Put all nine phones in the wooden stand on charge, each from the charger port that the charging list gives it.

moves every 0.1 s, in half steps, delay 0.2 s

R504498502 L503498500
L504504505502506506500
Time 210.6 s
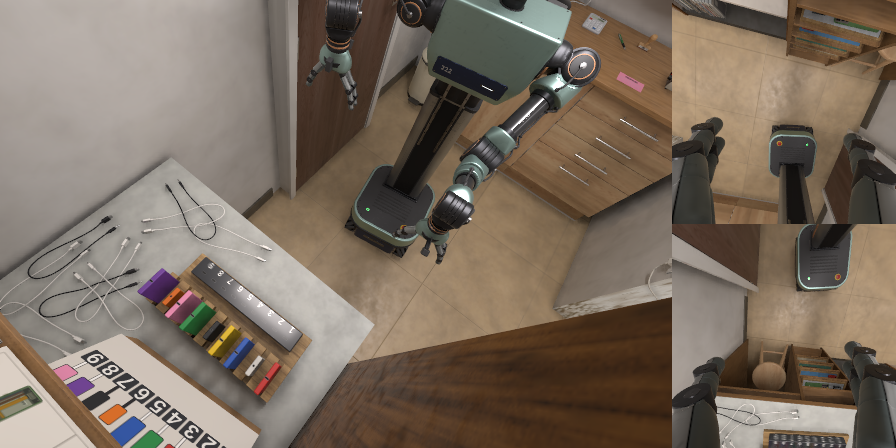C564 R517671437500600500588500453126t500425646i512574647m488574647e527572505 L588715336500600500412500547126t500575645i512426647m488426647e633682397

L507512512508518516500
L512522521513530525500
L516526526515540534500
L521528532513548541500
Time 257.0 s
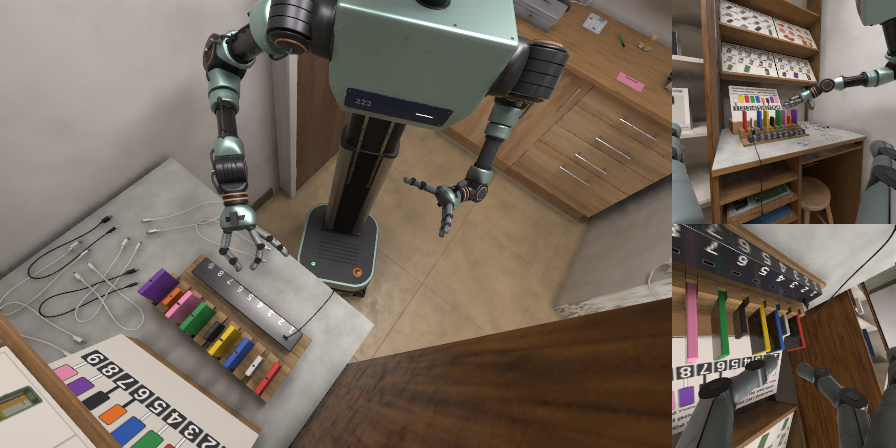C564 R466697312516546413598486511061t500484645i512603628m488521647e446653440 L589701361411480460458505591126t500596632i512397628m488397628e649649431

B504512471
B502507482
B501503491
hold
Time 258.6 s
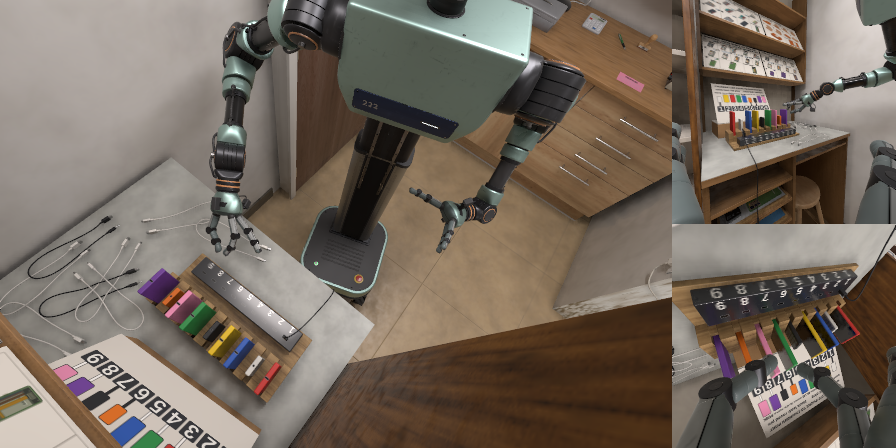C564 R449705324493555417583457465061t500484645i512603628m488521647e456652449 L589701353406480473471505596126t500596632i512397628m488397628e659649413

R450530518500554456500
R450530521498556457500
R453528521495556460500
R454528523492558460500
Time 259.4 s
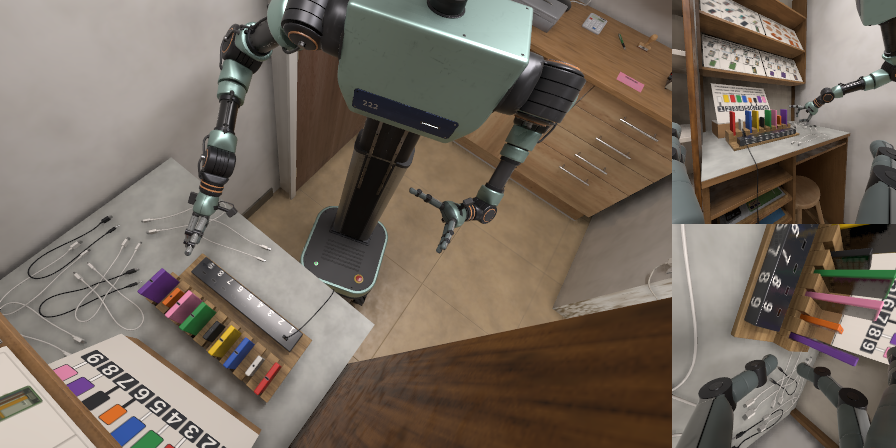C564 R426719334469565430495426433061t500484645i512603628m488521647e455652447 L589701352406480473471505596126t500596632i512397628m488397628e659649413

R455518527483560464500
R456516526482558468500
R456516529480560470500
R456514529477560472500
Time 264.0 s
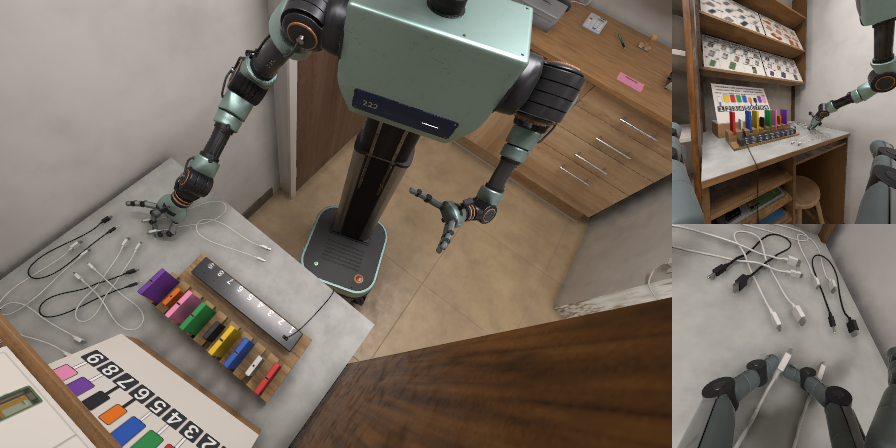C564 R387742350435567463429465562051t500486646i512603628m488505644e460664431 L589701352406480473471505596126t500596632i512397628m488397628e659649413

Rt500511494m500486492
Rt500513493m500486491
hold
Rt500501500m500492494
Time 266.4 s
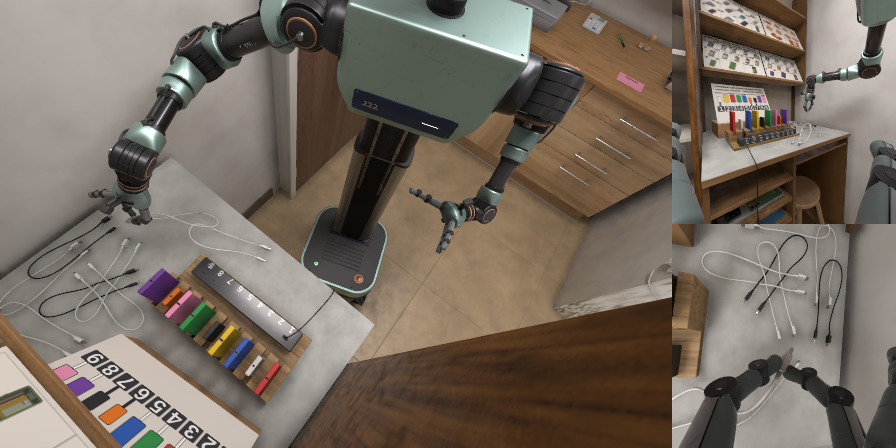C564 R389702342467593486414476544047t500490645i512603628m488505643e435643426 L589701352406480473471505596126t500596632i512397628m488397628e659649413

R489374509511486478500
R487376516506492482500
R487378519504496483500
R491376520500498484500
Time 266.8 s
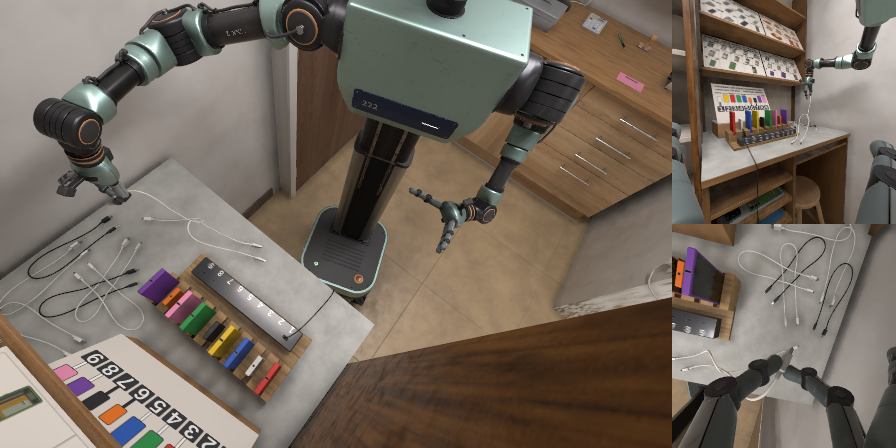C564 R388675343486599492405489531047t500490645i512603628m488505643e426628421 L589701352406480473471505596126t500596632i512397628m488397628e659649413

R499380521496498483500
R511382519492498481500
R529384513488498476500
R552402501484494472500
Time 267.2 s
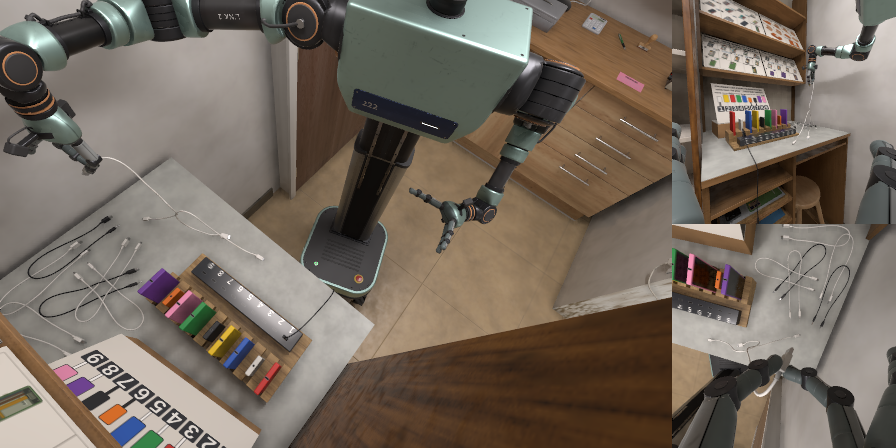C564 R387652346497600491404500529047t500490645i512603628m488506643e422614420 L589701352406480473471505596126t500596632i512397628m488397628e659649413

R576416489482488466500
R594438479483484464500
R603454471483480464500
R611466470485476463500
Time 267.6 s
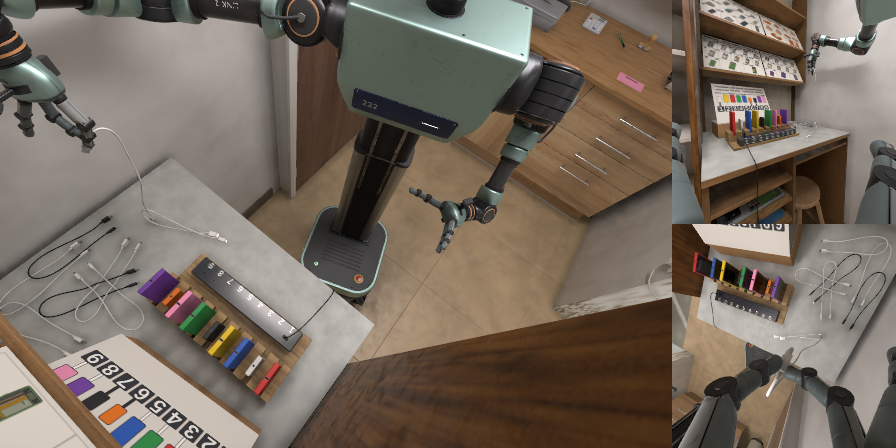C564 R400629346522595479406527521047t500490645i512603628m488506643e421606422 L589701353406480473471505596126t500596632i512397628m488397628e659649413

R615474472486474462500
R616480477489474462500
R617484481492474462500
R622488487495472463500
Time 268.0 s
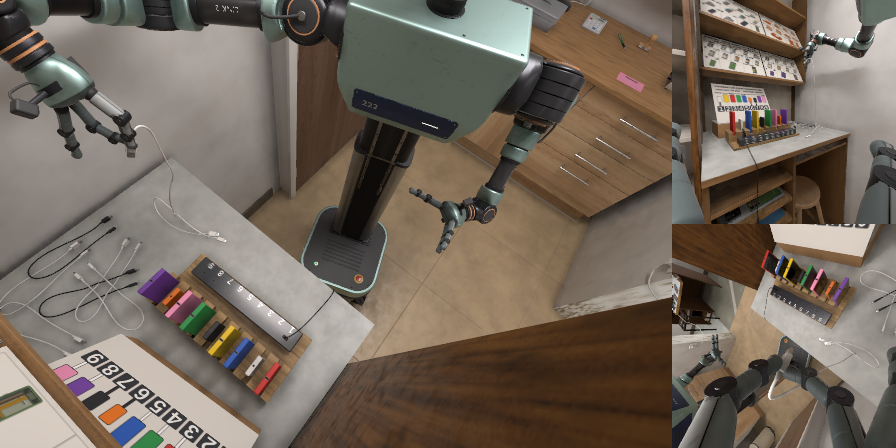C564 R421622340547585476413549503047t500490645i512603628m488506643e421609419 L589701352406480473471505596126t500596632i512397628m488397628e659649413

R620490494496472464500
R619492500496474464500
R620494504497474466500
R621496511500474469500
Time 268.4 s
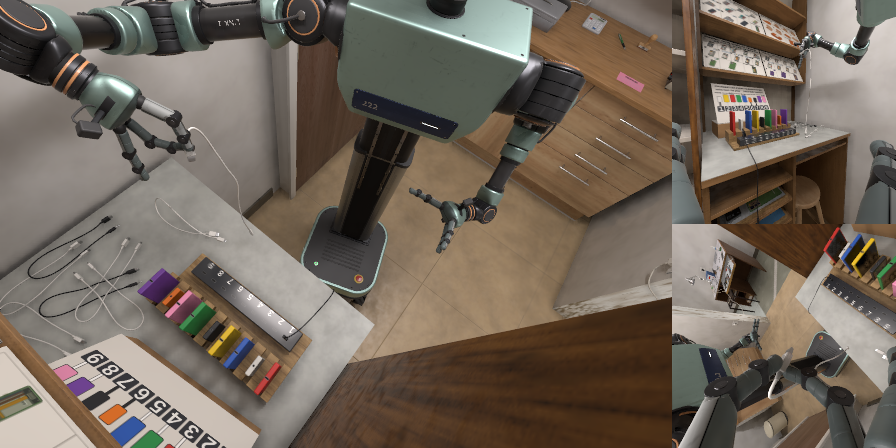C564 R450618337574565486433572482047t500490645i512603628m488506643e422619413 L589701352406480473471505596126t500596632i512397628m488397628e659649413

R624498514500474469500
R618500517500476472500
R622502521498476473500
R620502525498480476500
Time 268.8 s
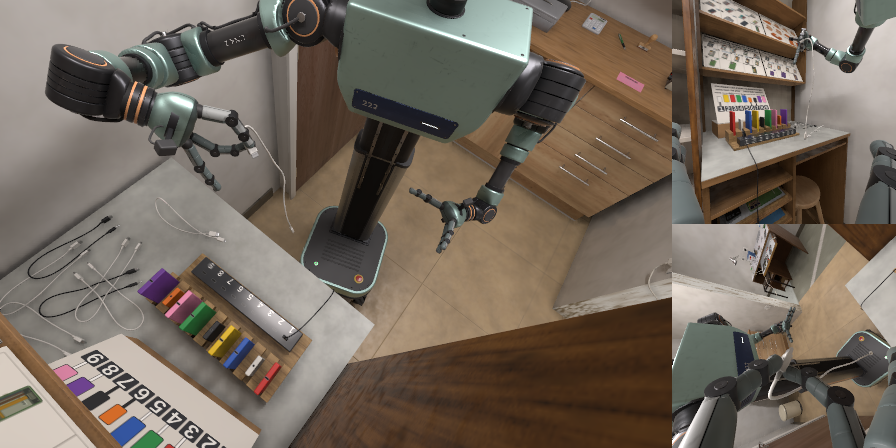C564 R477618340589546502456585471047t500490645i512603628m488506643e427632406 L589701352406480473471505596126t500596632i512397628m488397628e659649413

R618502527496484477500
R618502527494490477500
R616502523491496476500
R611508512490504475500
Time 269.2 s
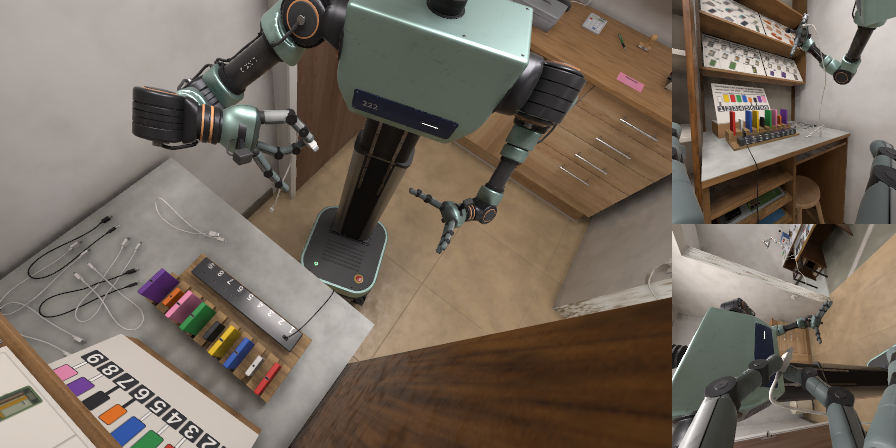C564 R500618345594532514475590465047t500490645i512603628m488506643e439651397 L589701352406480473471505596126t500596632i512397628m488397628e659649413

R606518496488514473500
R575546469493526482500
R545576447501530492500
R518600443508528501500
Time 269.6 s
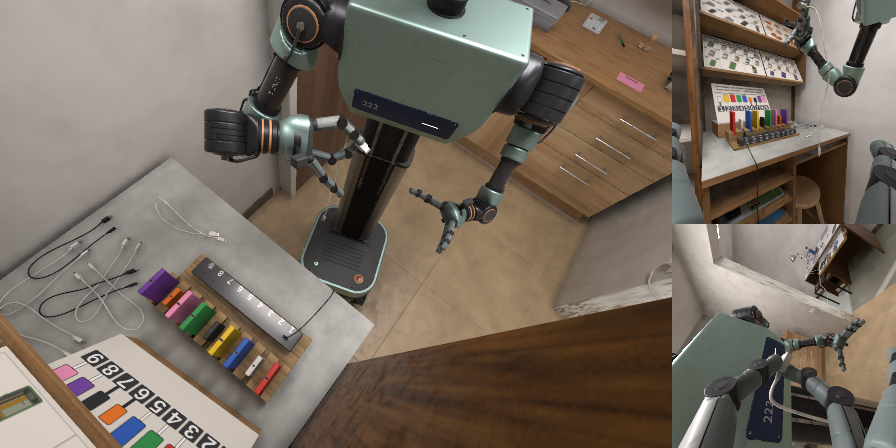C564 R526620346599512508492590457047t500490645i512603628m488506643e466670394 L589701352406480473471505596126t500596632i512397628m488397628e659649413

R500608450512524508500
R492614460515522511500
R490614466515520511500
R490616472517518512500
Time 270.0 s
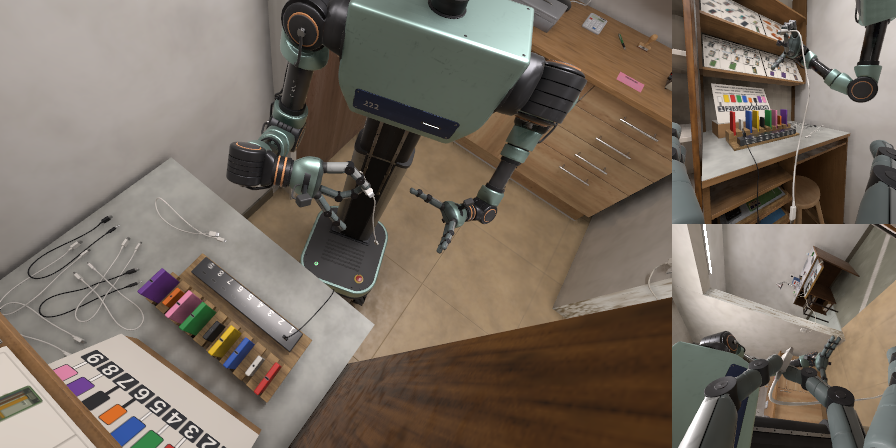C564 R530642334598513489484592466047t500490645i512603628m488506643e486678403 L589701352406480473471505596126t500596632i512397628m488397628e659649413

R490616475519518510500
R491614474519520510500
R490612469520524512500
R489610465522528511500
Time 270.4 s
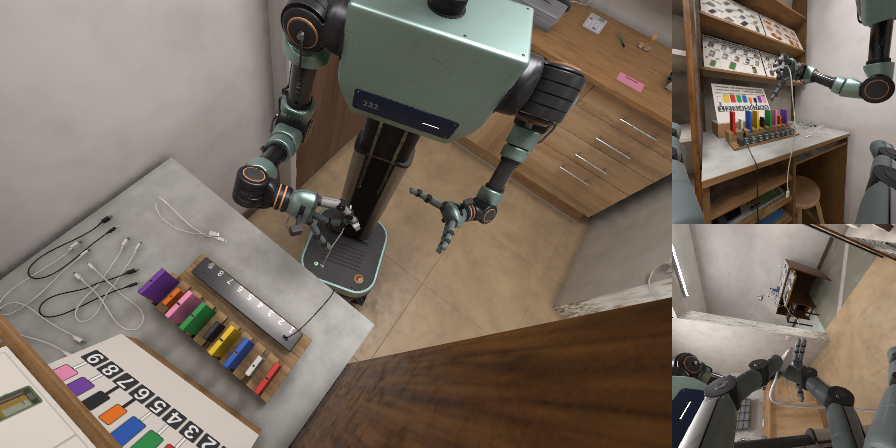C564 R528665328596521480475594479047t500490645i512603628m488506643e492679412 L589701352406480473471505596126t500596632i512397628m488397628e659649413

R485610457523532509500
R480604451525538508500
R474594444529542507500
R460582437539544504500
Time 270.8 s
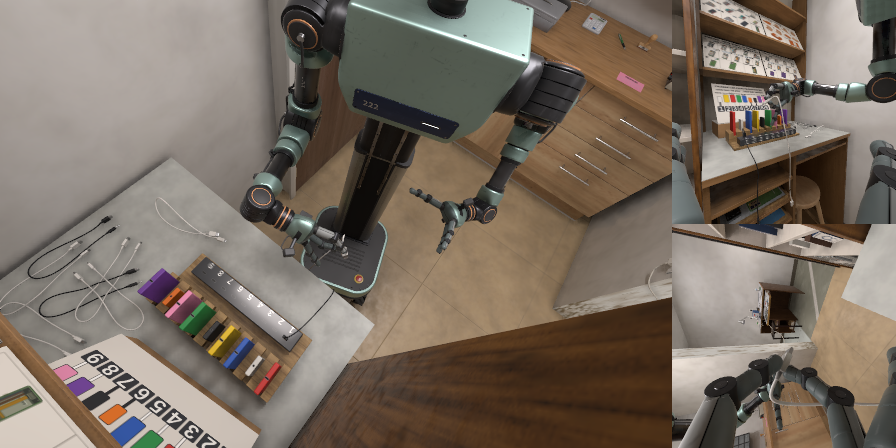C564 R525692318587533463466594504047t500490645i512603628m488506643e498679415 L589701352406480473471505596126t500596632i512397628m488397628e659649413

R448564431548548502500
R435538434554548499500
R425514438560546494500
R416500443562544493500
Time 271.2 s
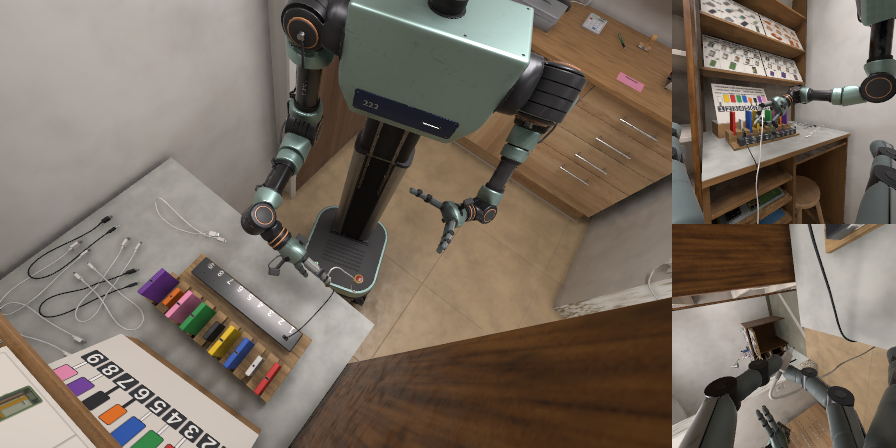C564 R515710304571549450473586544047t500490645i512603628m488506643e499679410 L589701352406480473471505596126t500596632i512397628m488397628e659649413

R414494447557544494500
R445492468536528496500
R482496491512510498500
hold
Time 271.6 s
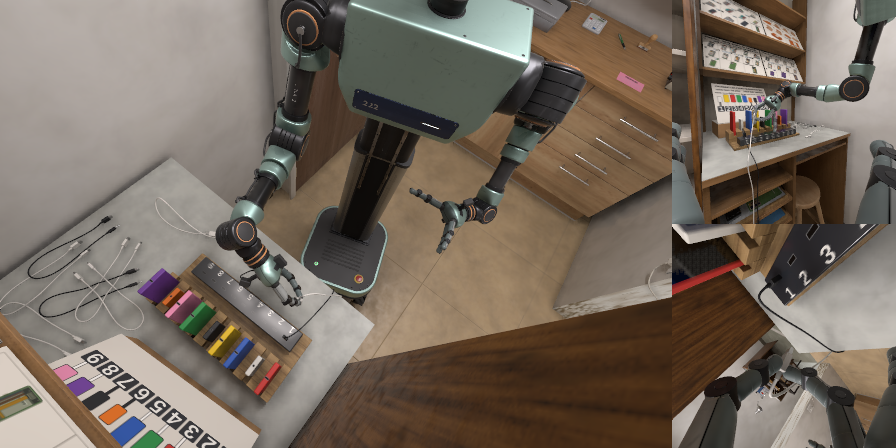C564 R498710292559566453496560580047t500490645i512603628m488506643e489678395 L589701352406480473471505596126t500596632i512397628m488397628e659649413

hold
hold
hold
hold
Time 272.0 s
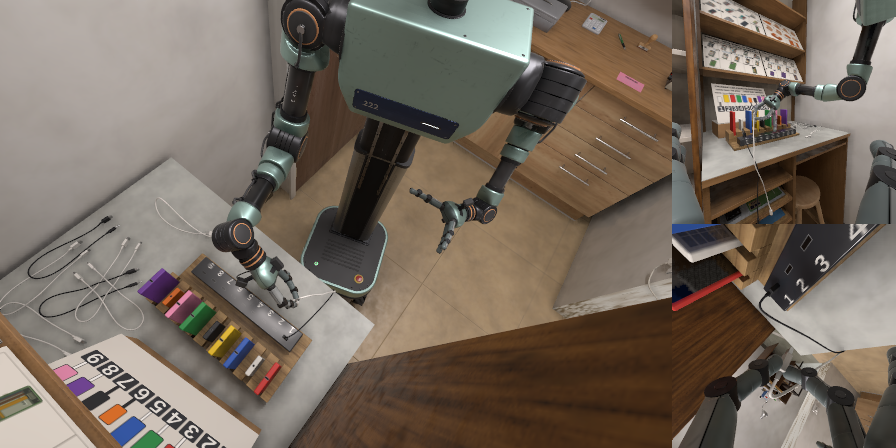C564 R497710292558567454498558581047t500490645i512603628m488506643e488677394 L589701352406480473471505596126t500596632i512397628m488397628e659649413

R464518470516514497500
R436538442529526497500
R439556439524522498500
R459568454513514500500
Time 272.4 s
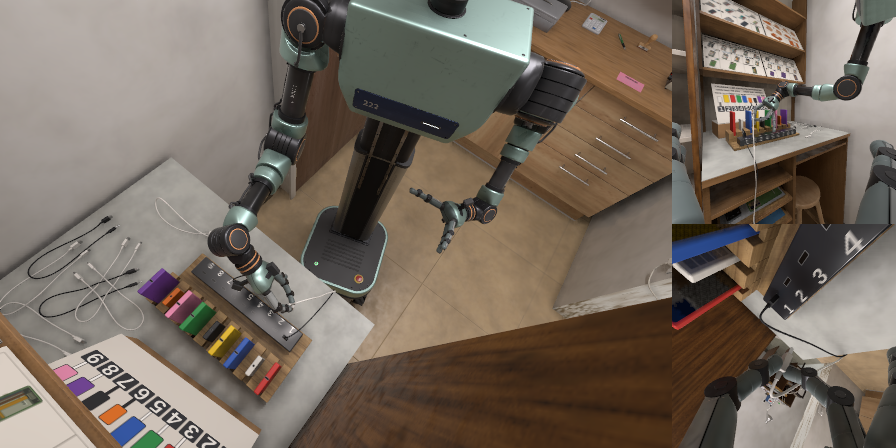C564 R494712289557568455502554584047t500490645i512603628m488506643e486676391 L589701352406480473471505596126t500596632i512397628m488397628e659649413

R477560472
R491542489501502502500
R499522498
hold
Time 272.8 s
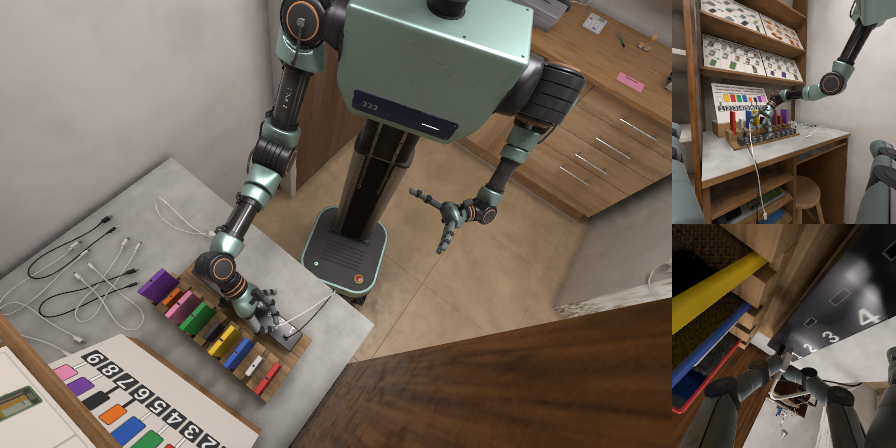C564 R484726278553573457512543589047t500490645i512603628m488506643e482671377 L589701352406480473471505596126t500596632i512397628m488397628e659649413

hold
hold
hold
hold
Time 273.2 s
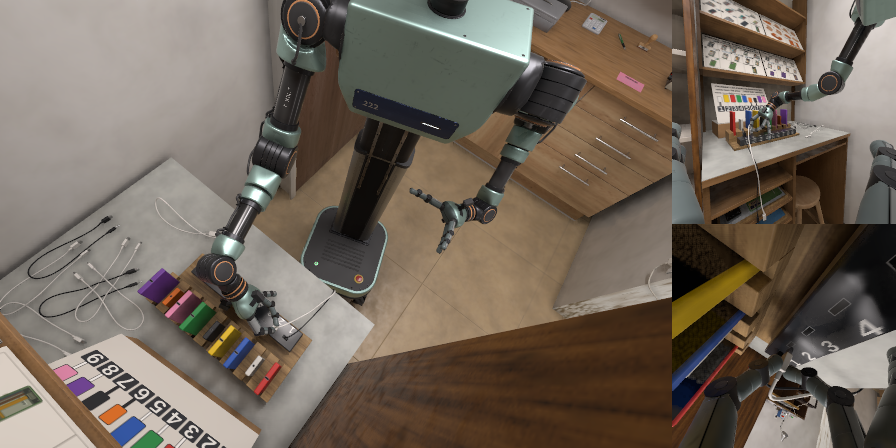C564 R484728278553573457512543589047t500490645i512603628m488506643e481670376 L589701352406480473471505596126t500596632i512397628m488397628e659649413

R500498503
hold
hold
hold
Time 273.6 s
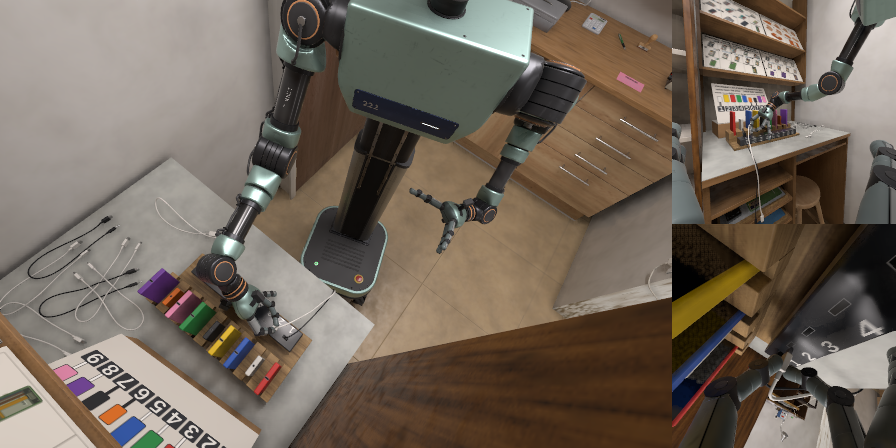C564 R484728278553573457512543589047t500490645i512603628m488506643e482671376 L589701352406480473471505596126t500596632i512397628m488397628e659649413

hold
hold
hold
hold
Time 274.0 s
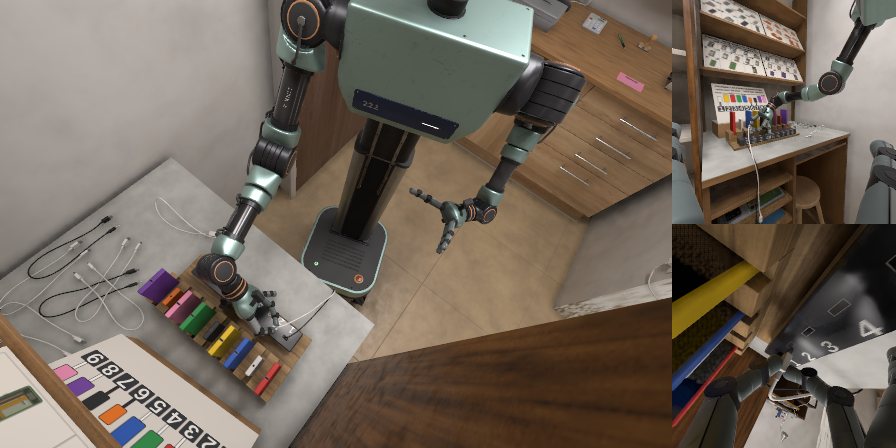C564 R484728278553573457512543589047t500490645i512603628m488506643e482671376 L589701352406480473471505596126t500596632i512397628m488397628e659649413

hold
hold
hold
hold
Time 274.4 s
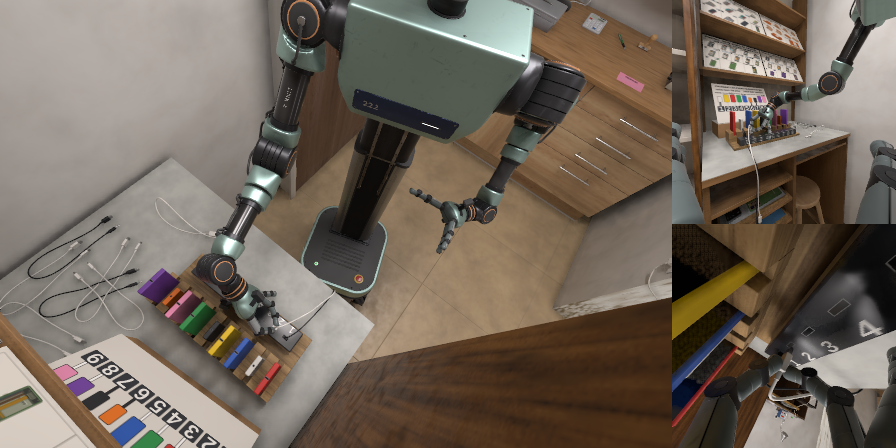C564 R484728278553573457512543589047t500490645i512603628m488506643e482671376 L589701352406480473471505596126t500596632i512397628m488397628e659649413

hold
hold
hold
R497500500499496496500
R496502498499492493500
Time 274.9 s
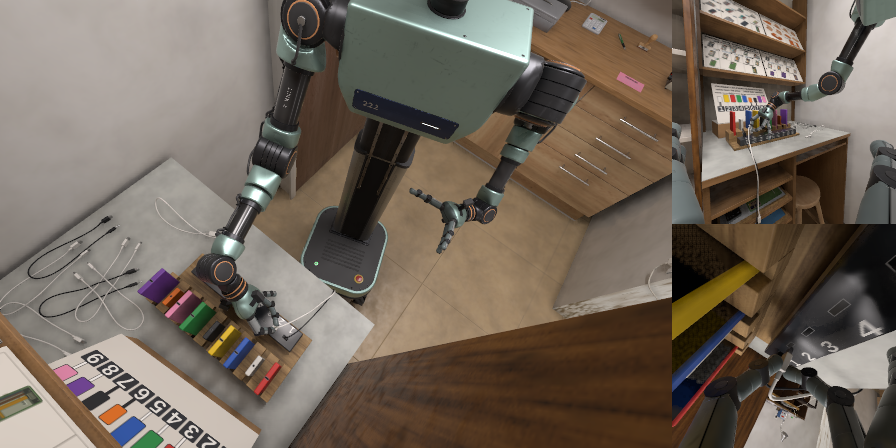C564 R484728278553573457512543589047t500490645i512603628m488506643e482671376 L589701352406480473471505596126t500596632i512397628m488397628e659649413

R496504498
R497504500
R500506503
R500506503
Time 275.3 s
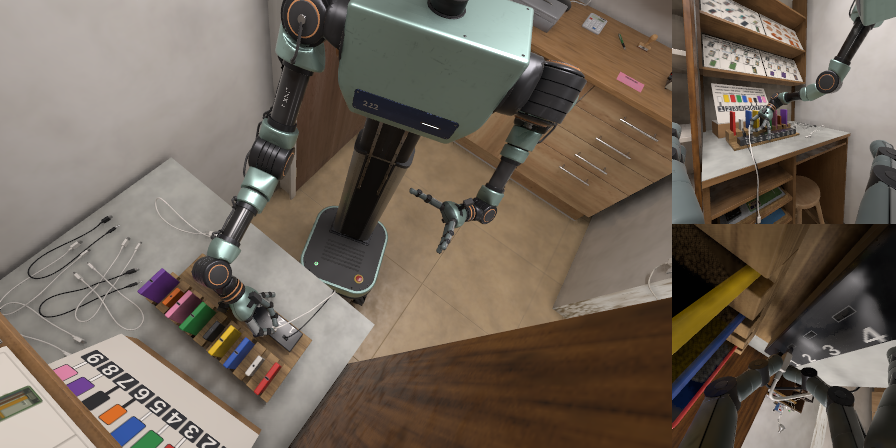C564 R483729277557571459511543590047t500490645i512603628m488506643e480669373 L589701352406480473471505596126t500596632i512397628m488397628e659649413

R500508503
R500512503
R500516500
R500518500
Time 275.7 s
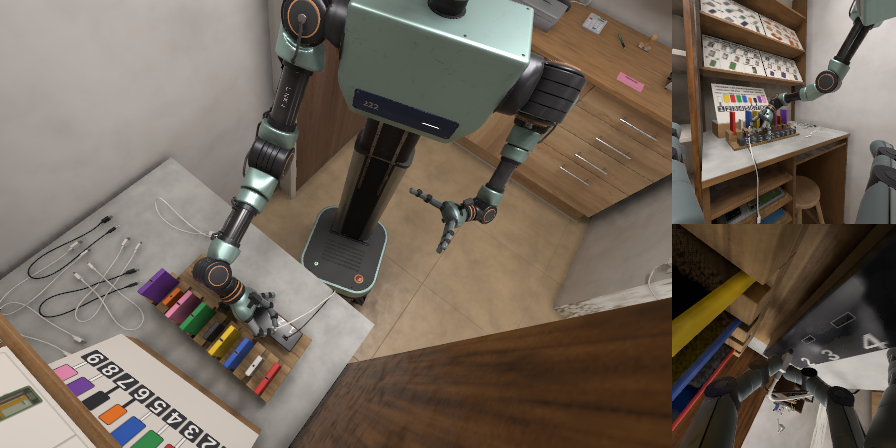C564 R483730278557571459511543589047t500490645i512603628m488506643e479668373 L589701352406480473471505596126t500596632i512397628m488397628e659649413

R501520502t500498500
R501520502t500499499
R500516500t500502497
Rt500508495
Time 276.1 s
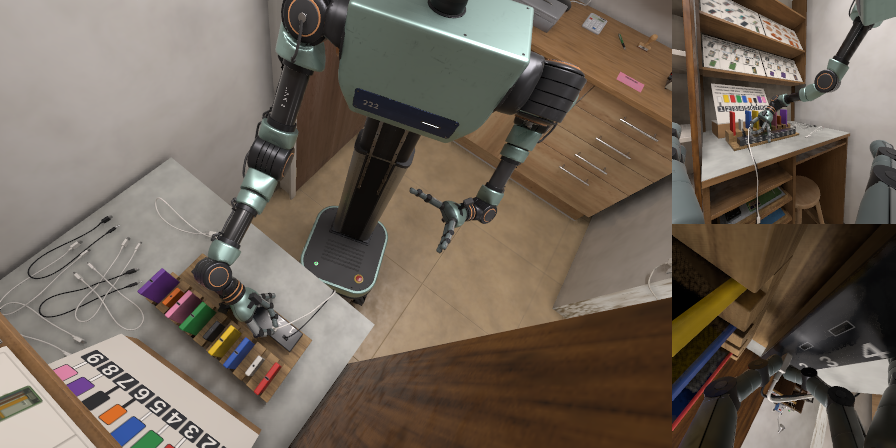C564 R483732278557571458511544589047t500490644i512603628m488506643e479668372 L589701353406480473471505596126t500596632i512397628m488397628e659649413

Rt500513494
R499508496t500519491
R497502497
R499498498
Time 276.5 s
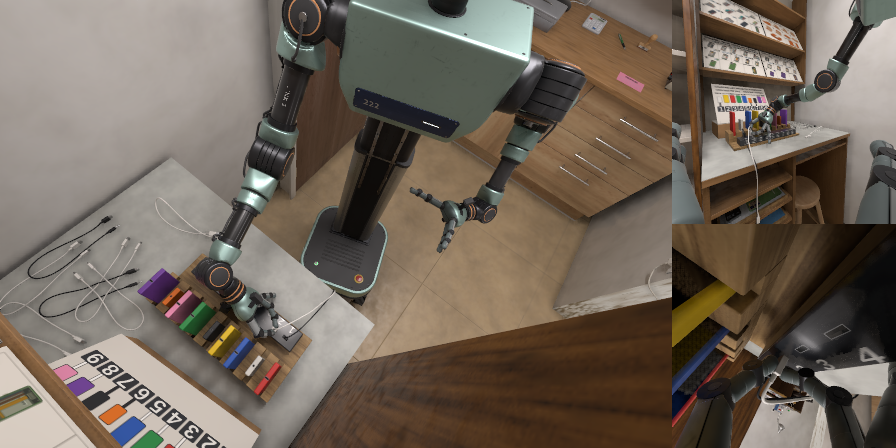C564 R484733278557571459511544589050t500485644i512603628m488502641e479668372 L589701353406480473471505596126t500596632i512397628m488397628e659649413

R497498500
hold
hold
Rt500496501m500507502
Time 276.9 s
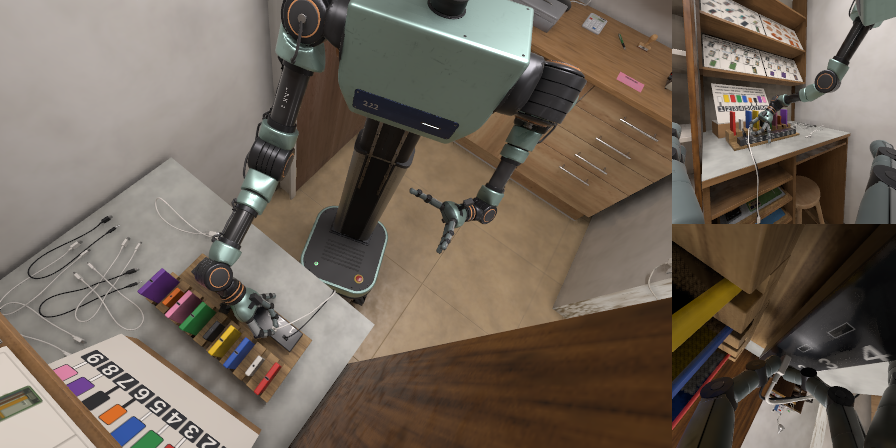C564 R484733278557571459510543590048t500489643i512603628m488505642e480668372 L589701352406480473471505596126t500596632i512397628m488397628e659649413

Rt500496500m500511501
R498500501t500497499m500510500
Rt500500499m500511500
Rt500501500m500511502
Rt500500501m500507503
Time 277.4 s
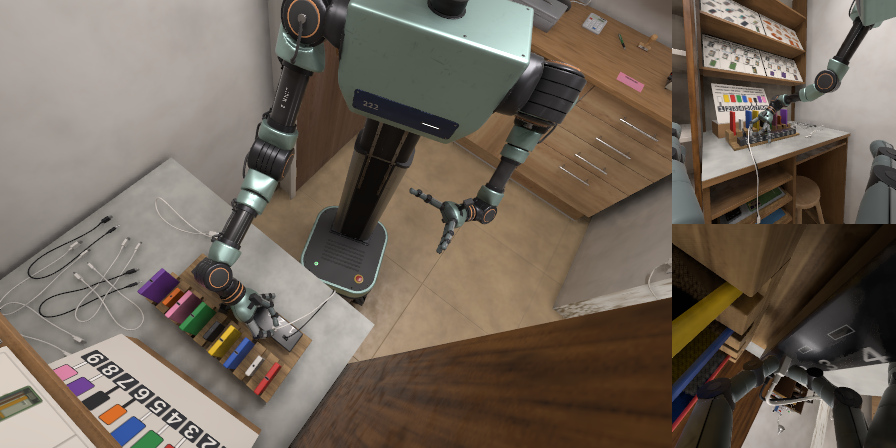C564 R483733277556572459511543590054t500486643i512603628m488511643e479668372 L589701352406480473471505596126t500596632i512397628m488397628e659649413

Rt500499502m500504504
Rt500498502m500502503
Rm500503503
Rm500505504
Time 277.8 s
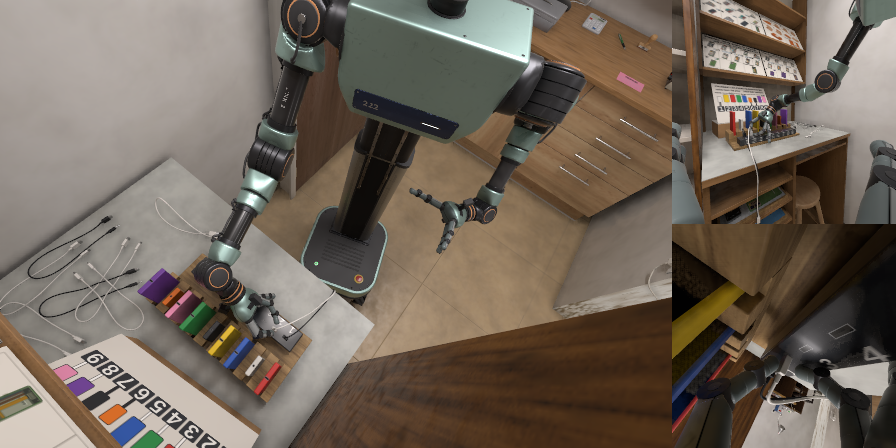C564 R483733277556571459511543590058t500486644i512603628m488519644e479668372 L589701352406480473471505596126t500596632i512397628m488397628e659649413

Rm500507503
Rm500511503
R501502504m500513502
R494492515m500515502
R486482530m500516501
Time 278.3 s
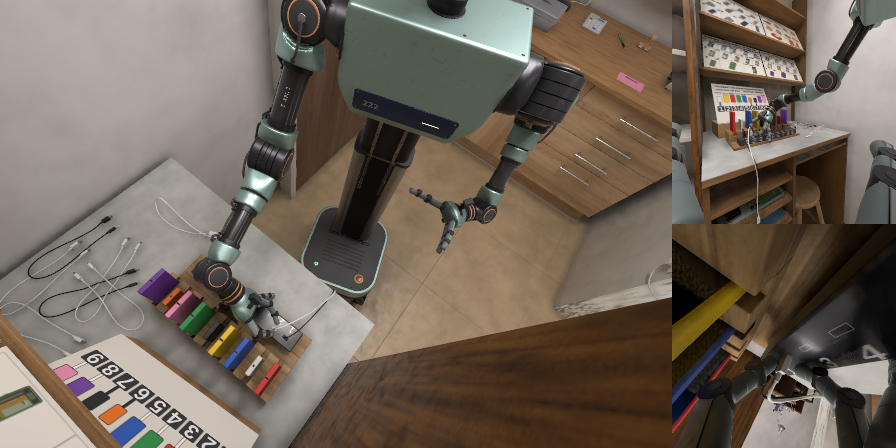C564 R483732277557571459511543590060t500484645i512603628m488519646e479668372 L589701352406480473471505596126t500596632i512397628m488397628e659649413

R480466548
R483448558497498500500t500501500m500499499
R502432553489488499500m500490499
R525426536479474497500m500489499
